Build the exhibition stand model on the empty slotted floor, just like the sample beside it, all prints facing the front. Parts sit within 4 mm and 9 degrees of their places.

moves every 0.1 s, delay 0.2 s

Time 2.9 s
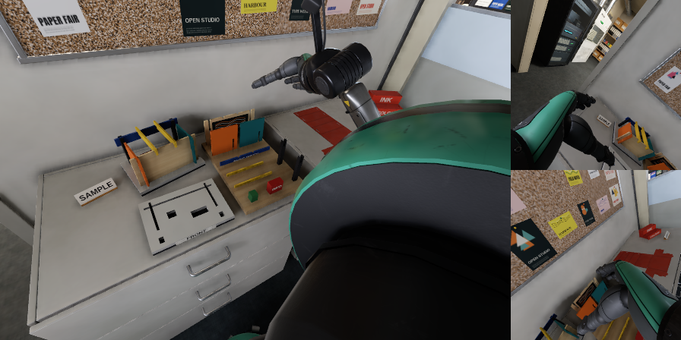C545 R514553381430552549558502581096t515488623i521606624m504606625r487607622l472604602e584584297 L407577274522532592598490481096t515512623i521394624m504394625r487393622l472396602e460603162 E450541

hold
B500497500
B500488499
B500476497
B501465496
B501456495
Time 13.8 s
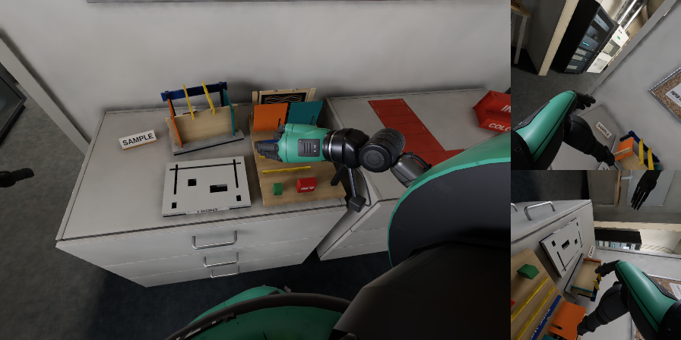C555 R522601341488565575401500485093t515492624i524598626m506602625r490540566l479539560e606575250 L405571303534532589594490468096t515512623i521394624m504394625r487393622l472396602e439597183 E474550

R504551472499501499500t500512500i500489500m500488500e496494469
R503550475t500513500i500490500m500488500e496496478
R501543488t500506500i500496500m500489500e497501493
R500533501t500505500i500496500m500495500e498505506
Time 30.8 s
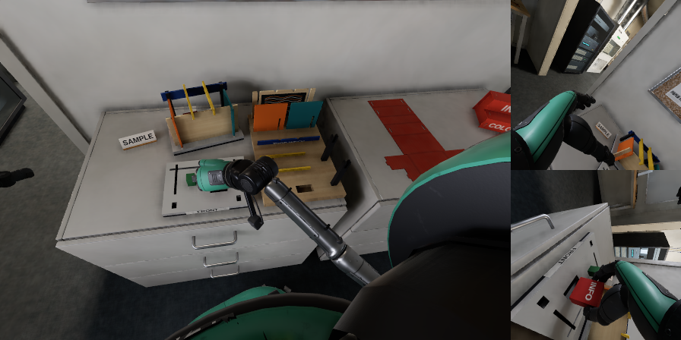C555 R478630338496575566402510483045t515514624i524574625m506574625r490543556l478542551e565601260 L405571303534532589594490468096t515512623i521394624m504394625r487393622l472396602e439597183 E474550

hold
hold
R500501500
R499503500501501500500
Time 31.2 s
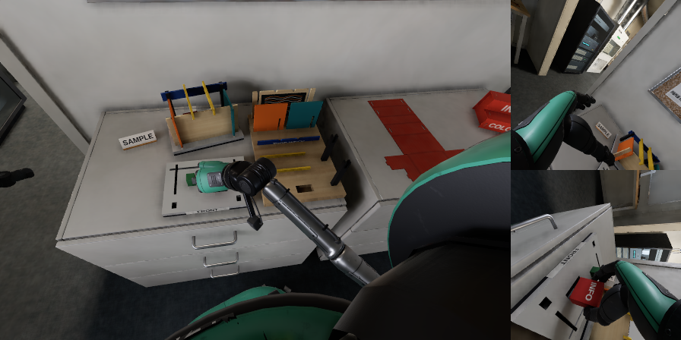C555 R478631338496575566402511482045t514514624i524574625m506574625r490543556l478542551e566601260 L405571303534532589594490468096t515512623i521394624m504394625r487393622l472396602e439597183 E474550

R499504500
R499505500
R499504501
R498502501
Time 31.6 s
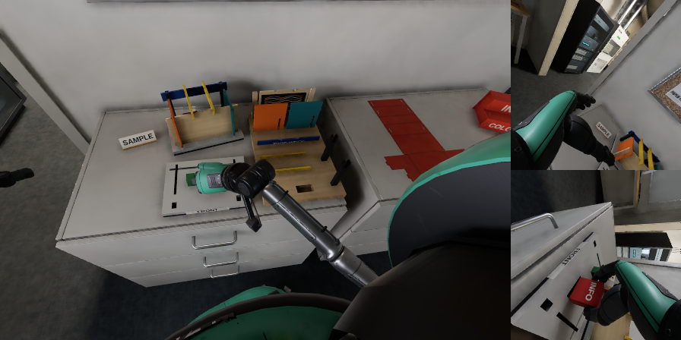C555 R477632338497574567402511483045t514514624i524574625m506574625r490543556l478542551e565601259 L405571303534532589594490468096t515512623i521394624m504394625r487393622l472396602e439597183 E474550

R497500502
R497500502
R498501502501500501500
R500503500503500503500
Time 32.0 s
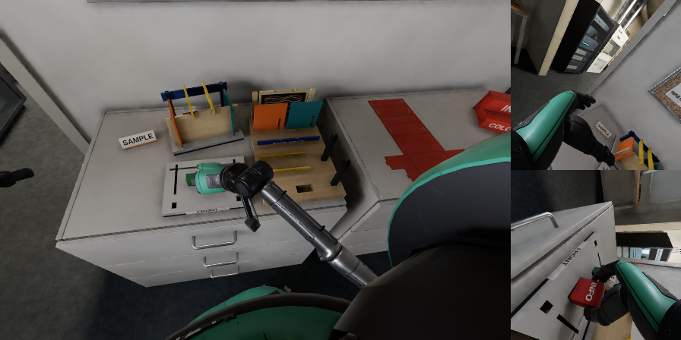C555 R476633339497575567402511483045t514514624i524574625m506574625r490543556l478542551e564601260 L405571303534532589594490468096t515512623i521394624m504394625r487393622l472396602e439597183 E474550

R502504498505500504500
R503505496506501504500
R503505496506501504500
R503505496506500505500
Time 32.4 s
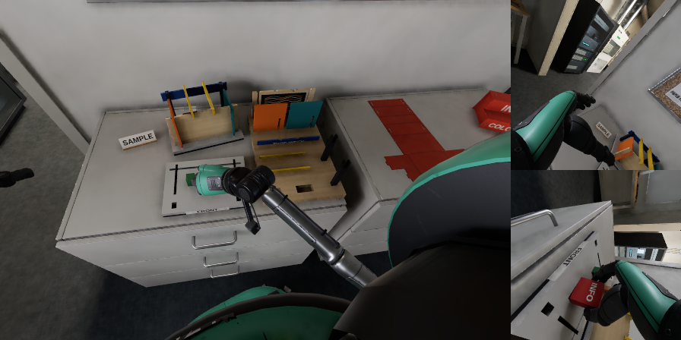C555 R477634339494571571402508484045t514514624i524573625m506573625r490543556l478542551e566600257 L405571303534532589594490468096t515512623i521394624m504394625r487393622l472396602e439597183 E474550

R503505497506500504500
R503504498t502519497i499493499
hold
hold
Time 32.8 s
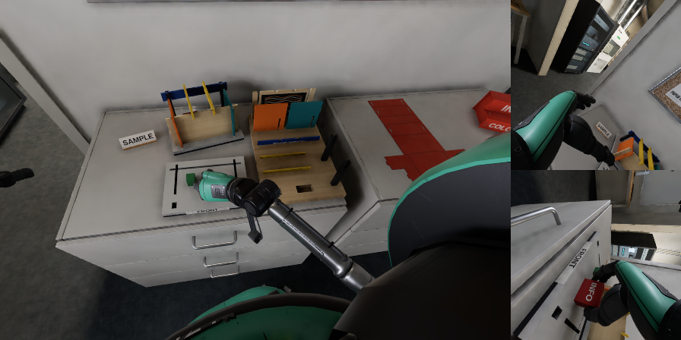C555 R478636338491565575401503485045t514514624i524574625m506573625r490543556l478542551e569599253 L405571303534532589594490468096t515512623i521394624m504394625r487393622l472396602e439597183 E474550

R500501500500500500500
hold
hold
Rt501511499i499496499m500495499
R500502500t500501500i500499500m500499500
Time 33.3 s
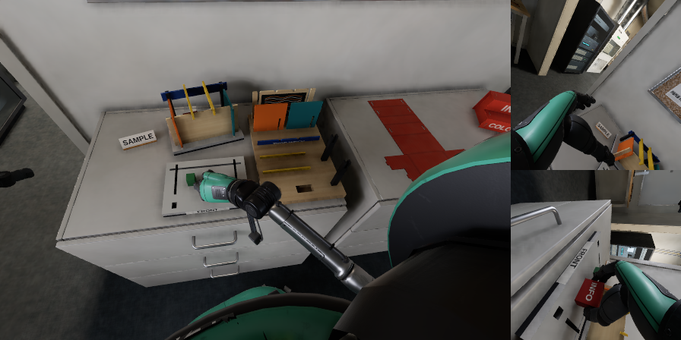C555 R478636337491565576401503485045t515514624i524574625m506573625r490543556l478542551e570599253 L405571303534532589594490468096t515512623i521394624m504394625r487393622l472396602e439597183 E474550

Rt500499500i500501500m500501500
Rt500499500i500502500m500501500
Rt501498500i500502500m500502500
Rt501498500i500503500m500503500
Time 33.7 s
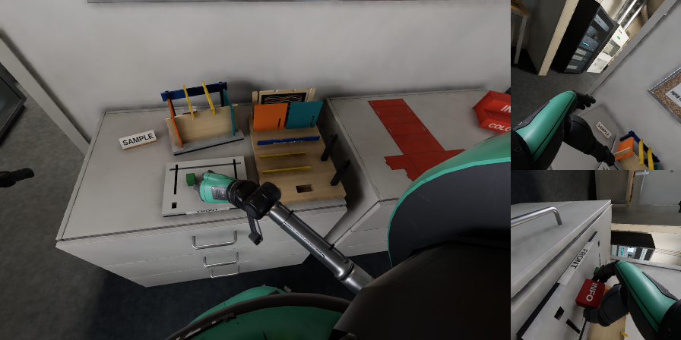C555 R478636337491565576401503485049t514512624i523576625m506575625r490543556l478542551e570599253 L405571303534532589594490468096t515512623i521394624m504394625r487393622l472396602e439597183 E474550

Rt501493500i500509500m500510500r500499502l500499501
R500498500t500489500i500514500m500515500r500498506l500498505
R501494498t500488500i500515500m500516500r500498504l500499504
R501488495t500493500r500497504l501498504
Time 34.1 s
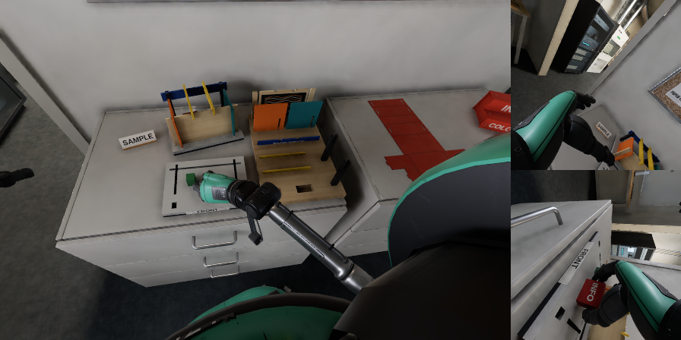C555 R478636337491565576401503485064t515505624i523585626m506585626r490542558l478540552e570599253 L405571303534532589594490468096t515512623i521394624m504394625r487393622l472396602e439597183 E474550

R502482492r500498504l501499504
R501478490l501499504
R501480490
R501484492r500500502
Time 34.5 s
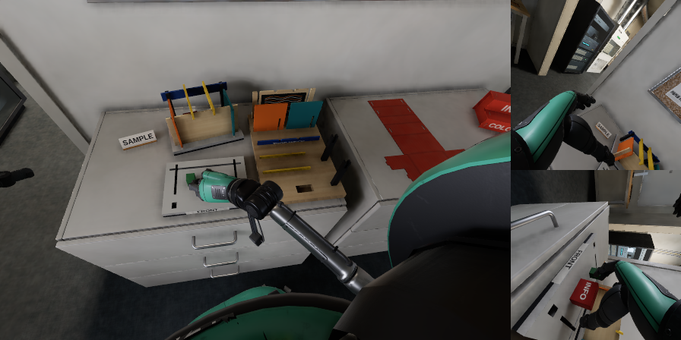C555 R478630335491565576401503485081t515498624i523594626m506595626r490539564l479539558e571599251 L405571303534532589594490468096t515512623i521394624m504394625r487393622l472396602e439597183 E474550

R501491496l500500501
Rr500501501
R500500500r500501501
hold
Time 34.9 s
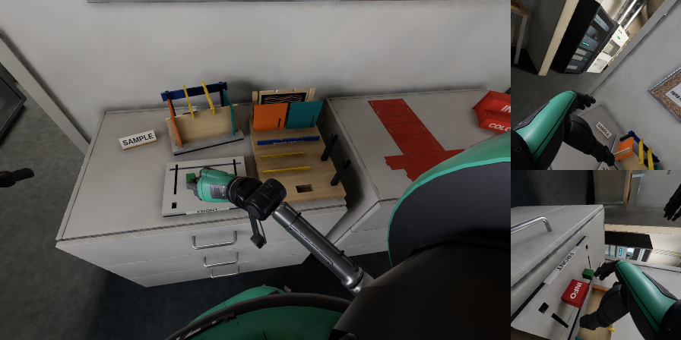C555 R479626333491565576401503485081t515498624i523594626m506595625r490540566l479539560e571599249 L405571303534532589594490468096t515512623i521394624m504394625r487393622l472396602e439597183 E474550

hold
R500489502500503501500t500506500i500495500m500495500
R502478506499506501500t500511500i500489500m500489500e494502502
R508469518498512502500t500512500i500489500m500488500e494503512
R514469532498517502500t500511500i500489500m500488500e493504522
R519474543498520503500t500511500i500489500m500488500e492503528
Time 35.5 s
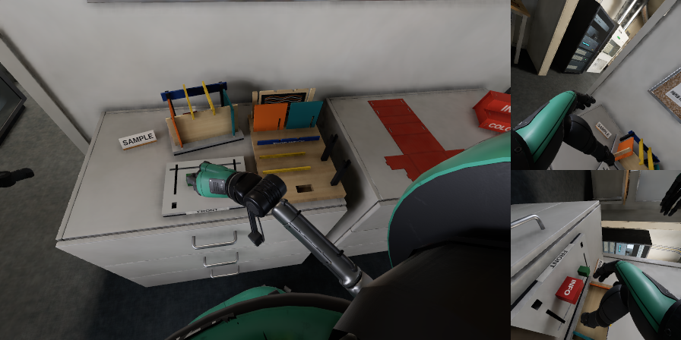C555 R480619336496566575400502493062t515508624i523585626m506585626r490540566l479539560e569599251 L405571303534532589594490468096t515512623i521394624m504394625r487393622l472396602e439597183 E474550

R520480546498520503500t500510500i500488500m500488500e488503527
R520485545498520503500t500509500i500495500m500494500e489502528
R519487543499520503500t500502500i500496500m500496500e486502526
R519488542499520503500t500503500e488500529
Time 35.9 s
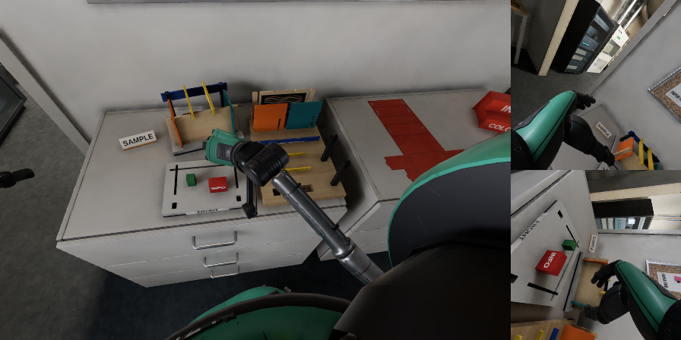C555 R488611353514568572402498521037t515520625i523572626m506572626r490540566l479539560e565601262 L405571303534532588594490468096t515512623i521394624m504394625r487393622l472396602e439597183 E474550

R519489542498521503500i500497499m500497499e485499527
R519489541498521503500t501508498i500495499m500495498r500500498l500501498e484497528
R518490541498520503500t500502500i500499500m500499500r499500500l500501500e486494530
R519491541498520503500i500501500m500502500e485493530
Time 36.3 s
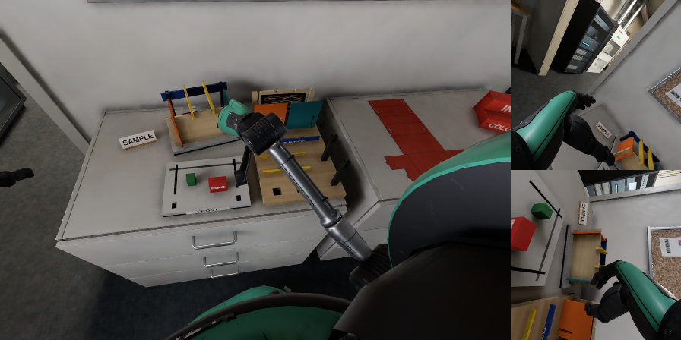C555 R496606370530571563412495548030t515523624i523569625m506569625r490540566l479539559e559600273 L405571303534532589594490468096t515512623i521394624m504394625r487393622l472396602e439597183 E474550

R519491541498520503500m500503501r500500501l500500501e486491533
R519491541498520503500t500499500e487489534
R520491543499520503500e485487534
R521491544499520503500
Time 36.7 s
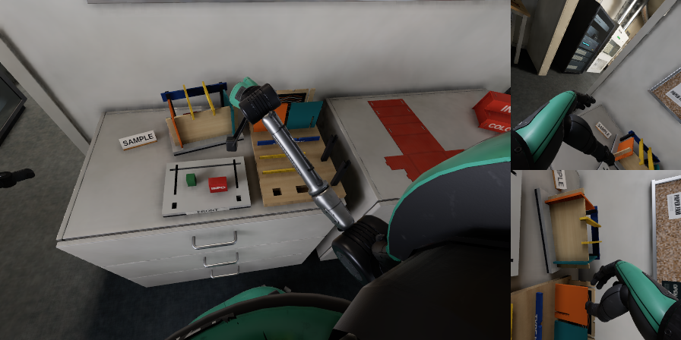C555 R503603384542574553427494568031t515524624i523570625m506570625r490540566l478540559e554598283 L405572303534532588594490468096t515512623i521394624m504394625r487393622l472396602e439597183 E474550

R521493544499520503500e481481533
R521493546498520503500e487475538
R524496548498520503500e488470539
R526503548498520504500
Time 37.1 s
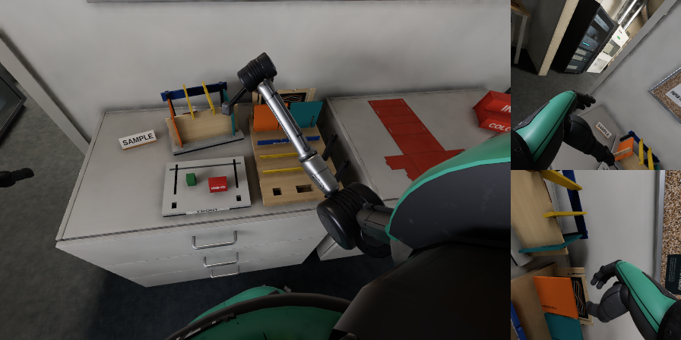C555 R512600403553577535452493587032t515523624i523570625m506571625r490540566l478539559e546589300 L405571303534532589594490468096t515512623i521394624m504394625r487393622l472396602e439597183 E474550

R527512545499519503500
R520520530499514502500
R513523514500508501500
R505517502500503501500
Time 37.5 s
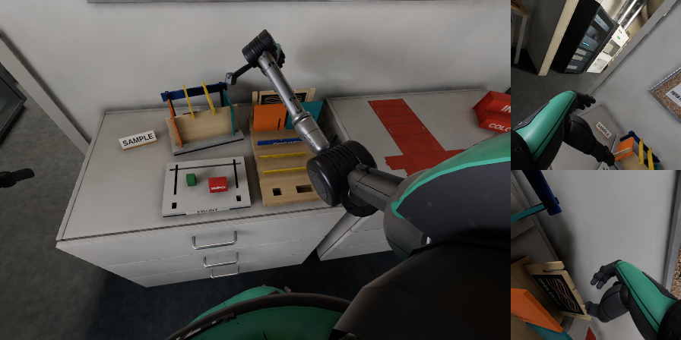C555 R521603419557580520474494596032t515523624i523570625m506571625r490540566l478539559e541579311 L405571303534532589594490468096t515512623i521394624m504394625r487393622l472396602e439597183 E474550

R502507500
hold
hold
hold
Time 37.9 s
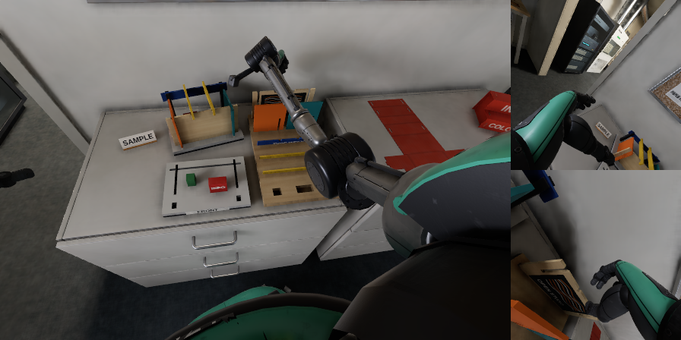C555 R523608420557581517479494597032t515523624i523570625m506571625r490540566l478539559e540576313 L405571303534532589594490468096t515512623i521394624m504394625r487393622l472396602e439597183 E474550

R504506500501500500500t500505500i500497500m500495500
R508512499
R510517499i500497500m500495500
R509517500t500504500i500497500m500495500
R507516501t500504500i500497500m500495500
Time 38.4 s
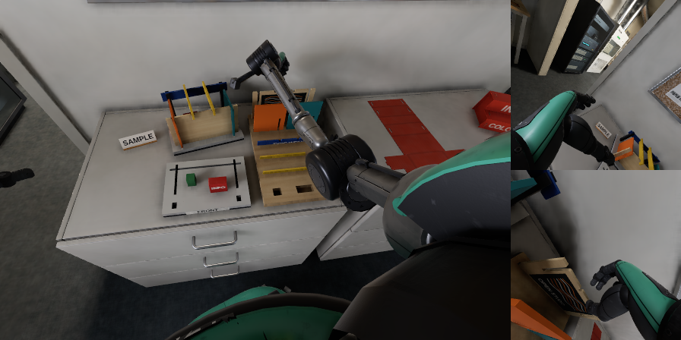C555 R525611420557580518479493597024t515528624i523567625m506566625r490540566l478539559e541578312 L405571303534532589594490468096t515512623i521394624m504394625r487393622l472396602e439597183 E474550

R505514500i500497500m500495500
R503508500t500504500i500497500m500495500
Rt500504500i500497500m500495500
Ri500497500m500495500
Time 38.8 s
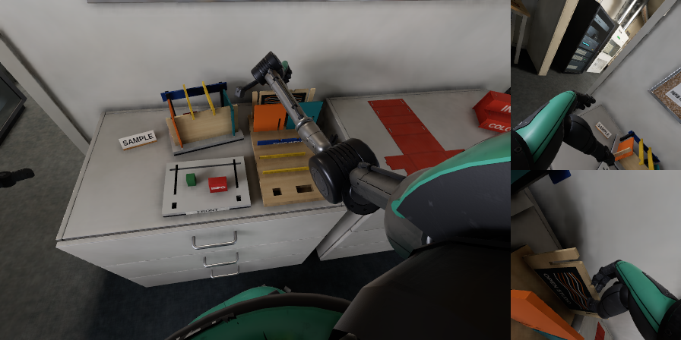C555 R528617420557580518479493597016t515532624i523564625m506561625r490540566l478539559e542579311 L405571303534532589594490468096t515512623i521394624m504394625r487393622l472396602e439597183 E474550

Rt500504500i500497500m500495500
Rt500504500i500497500m500495500
Rt499504500i500496500m500495499
Rt500499500m500500499
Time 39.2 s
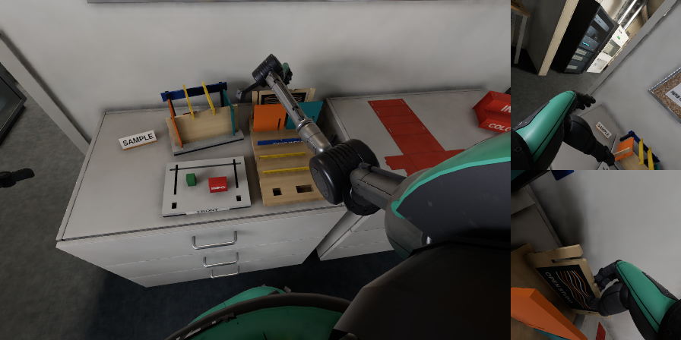C555 R528618420557580518479493597007t516535624i523560625m506555626r490540566l478539559e542579311 L405571303534532589594490468096t515512623i521394624m504394625r487393622l472396602e439597183 E474550

Ri500496500
Ri500496500
hold
Ri500496500
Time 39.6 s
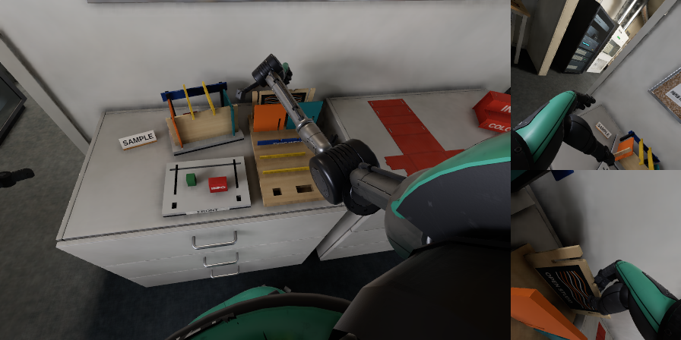C555 R528618420557580518478493597006t515535625i523556625m506555625r490540566l478539559e542579311 L405571303534532589594490468096t515512623i521394624m504394625r487393622l472396602e439597183 E474550

Rt500503499i500499500
Rt500508498i499498499m500497499r500500499l501500499
Rt501513496i499496498m500495498r500500497l501500497
Rt501515495i499494497m500494497
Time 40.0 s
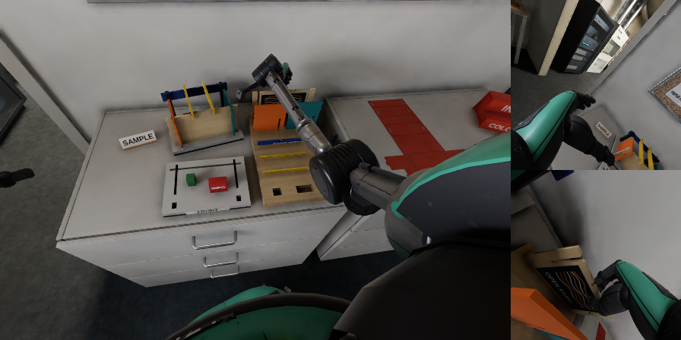C555 R528618420557580518478493597004t515535624i524554625m506555625r490540566l478539559e542579311 L405571303534532589594490468096t515512623i521394624m504394625r487393622l472396602e439597183 E474550

Rr500500497
Ri498493498m499494497r500500497l501500498
Rl501500498
Rr500500497l500500498
